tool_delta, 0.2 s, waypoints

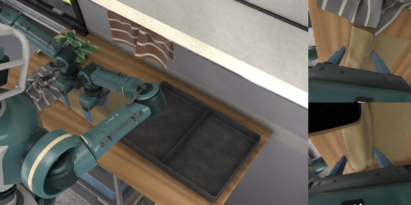R -210 1246 971, 0 100 0, 61 0 79, 82. L -302 1244 1046, 1 100 1, 61 -1 80, 82. Base. Camera 1290, 0 78 63, 100 0 0

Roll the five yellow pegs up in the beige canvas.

R499499513 L500499513 B500500500
